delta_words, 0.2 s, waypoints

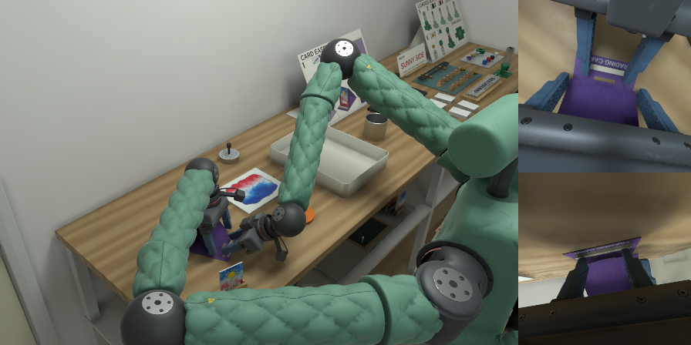R -70 945 1002, -74 62 25, -31 0 -95, 51. L -96 932 1010, 20 98 -6, -32 1 -95, 99. Base. Camera 966, 1 58 82, 100 -1 0

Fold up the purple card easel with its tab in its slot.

R down 4 tipright 1 L right 3 down 4 near 1 tipaway 0 close 6 B500500500
